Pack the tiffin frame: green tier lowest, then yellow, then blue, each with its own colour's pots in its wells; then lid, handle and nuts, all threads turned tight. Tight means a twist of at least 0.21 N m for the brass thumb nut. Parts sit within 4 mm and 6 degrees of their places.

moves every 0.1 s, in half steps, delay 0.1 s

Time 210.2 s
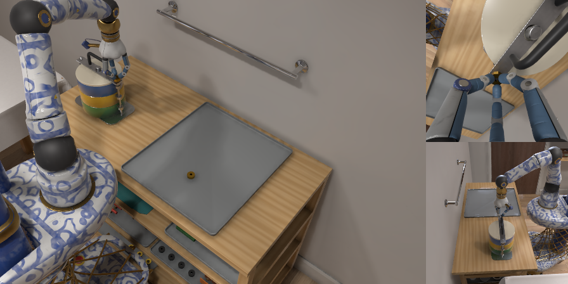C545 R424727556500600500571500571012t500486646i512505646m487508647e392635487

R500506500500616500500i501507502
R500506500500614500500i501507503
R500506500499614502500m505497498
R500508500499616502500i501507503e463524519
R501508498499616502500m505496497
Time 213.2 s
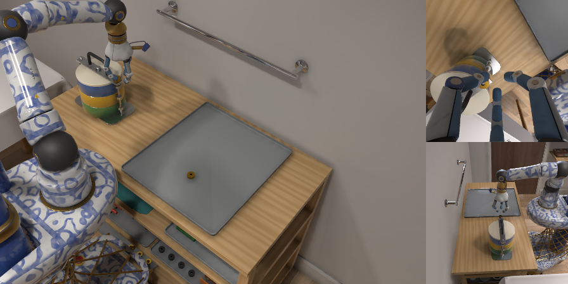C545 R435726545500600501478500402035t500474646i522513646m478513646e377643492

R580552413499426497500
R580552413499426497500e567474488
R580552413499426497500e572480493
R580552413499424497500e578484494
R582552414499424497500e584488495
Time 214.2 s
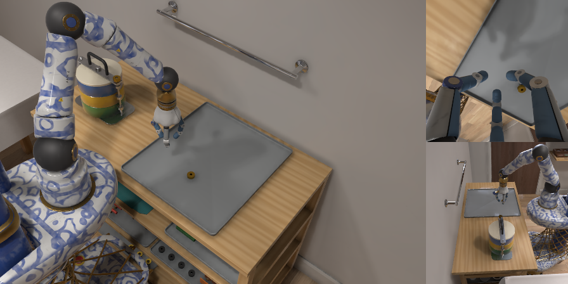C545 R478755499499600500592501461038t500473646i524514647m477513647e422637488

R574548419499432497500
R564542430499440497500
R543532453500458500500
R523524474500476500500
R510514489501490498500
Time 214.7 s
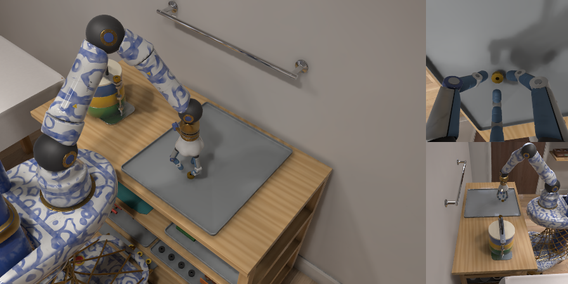C545 R494766482499600500599501511038t500473646i524514647m477513647e441642483

hold
hold
R499498502
hold
hold
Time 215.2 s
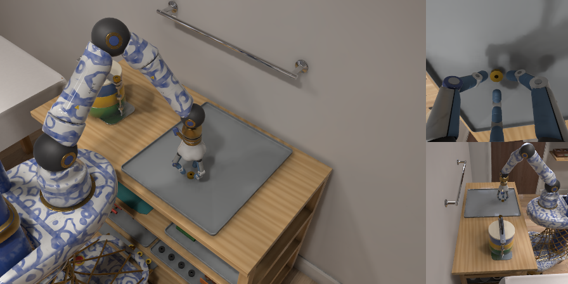C545 R494767481500600501599500514038t500473646i524514647m477513647e442642483

R499510502
R496520503
R496526503
R497524501
R501514498
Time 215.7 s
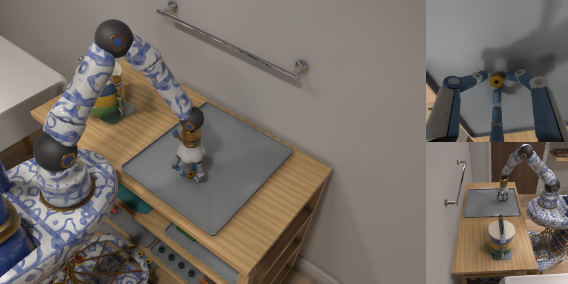C545 R494772481500600501599500514038t500473646i524514647m477513647e445645484

hold
R500500500
hold
Rt500502500i498499500m502499500
Rt500508500i493496500m504498500
Rt500510500i491495500m504498500
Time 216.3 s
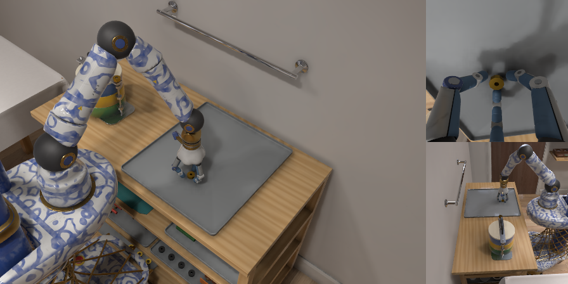C545 R494773481500600501599500514034t500475646i522513647m478512647e445645484

Rt500505500i496497500m504498500
Rt500504500i496497500m504498500
Rt500500499i500499500m502499500
Rt500504499i495497498m504498498
Rt500507497i490495495m509495496
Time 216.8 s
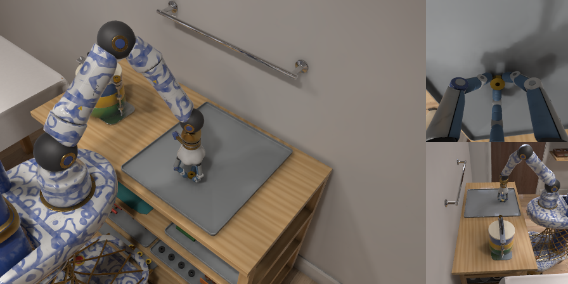C545 R494773481500600501599500514024t500481646i517509647m481511647e445645484

R500496500t500510496i486493493m512493494
R500482500t500508496i489494494m510494495
R500462500t500506497i492496496m508495496
R500430500e456468493
R500400500e440458482
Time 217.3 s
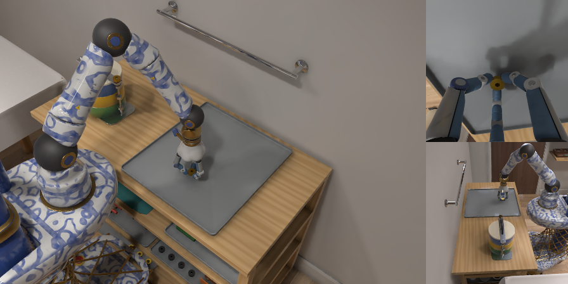C545 R494765481500600501599500514022t500483646i516509646m482511646e440641482

R499380502i491496496m509494496
R500372500497496501500t500508497i489495495m510494495
R499374502497482501500t500509496i488494494m512493494
R494378506497464501500
R477392522497444501500
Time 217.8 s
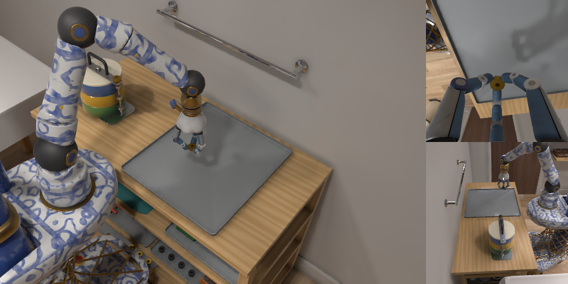C545 R494732482501600500596499527021t500483646i516509646m482511646e424629469

R458408541498426499500i488495494
R440438563500418500500
R427464574499418502500
R419482581497418501500
R416486582498416499500
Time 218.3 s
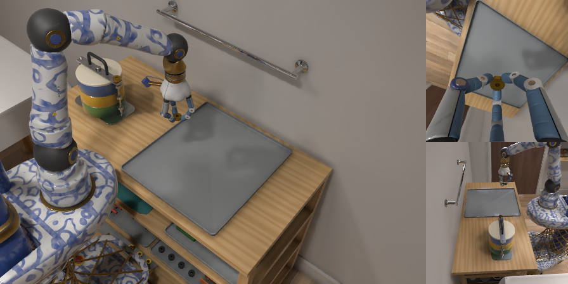C545 R477717498501600500555499584021t500483646i515509646m482511646e414624456

R416488582500416500500
R416488582499418502500
R417488585499418502500
R418488583502418501500
R417488580502418501500
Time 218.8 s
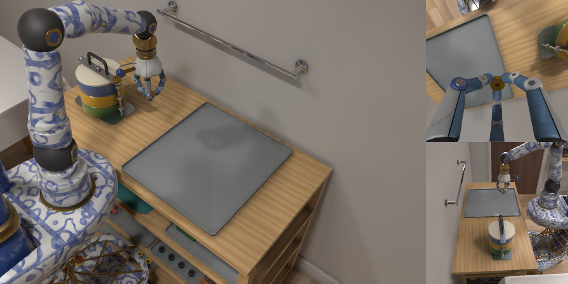C545 R455714520502600500480500598021t500483646i515509646m482511646e410623457

R417490580500418500500
R418488583500420500500
R418488583502420501500
R419488581502418501500
R417488580500418500500e480514551
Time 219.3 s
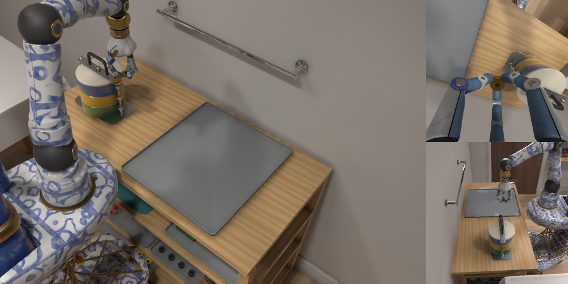C545 R432711542501600501418501557021t500483646i515509646m482511646e407626467

R419488581500418500500
R417490580502420501500m511492494
R419490581502420501500
R419488581502418501500
R419488581502418501500
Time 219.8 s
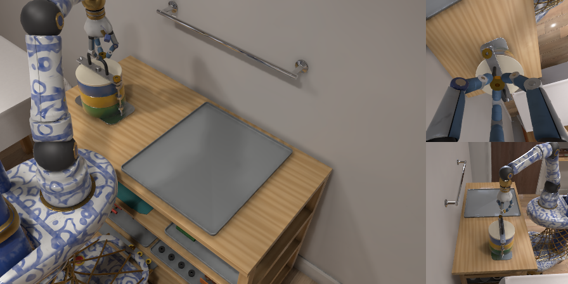C545 R409708564500600501401501484021t500483646i515509646m481510646e402632483

R420490582502420501500
R420496582502420501500
R422506579502420501500
R437534564502430501500
R454562548502446501500e481550549
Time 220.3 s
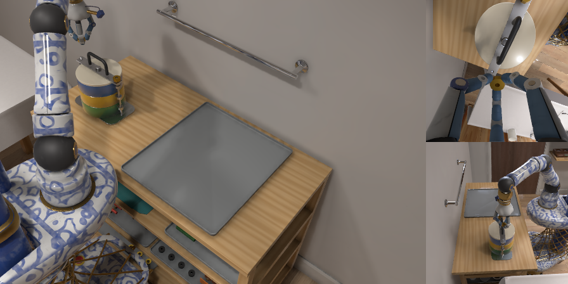C545 R388709584499600500437500423021t500483646i515509646m481510646e398647503

R476560528502470501500
R492544511
R502524501
hold
Rt500507497i491497496m511494494
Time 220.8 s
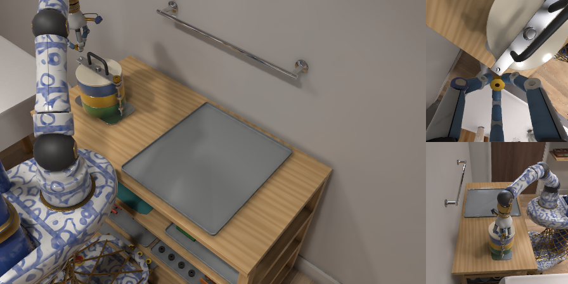C545 R385720587499600500448500415021t500483646i515509646m481510646e397651506

Rt500505498i493498497m509495496
hold
Ri492497497
hold
hold
